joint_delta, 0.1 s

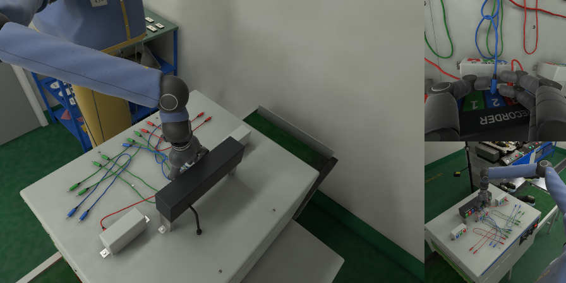R joints 103 36 -112 79 -68 24 43, 906 -241 99, -3 26 -97, -4 97 26, 16, tips 0 -20 158, 15 18 160, -15 18 158. Torso joints 933. Base. Camera 1302 -660 887, -41 54 -74, 73 68 9

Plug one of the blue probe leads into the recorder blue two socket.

R497507506515507484522501t500500501i500500500m500504502 B500500500
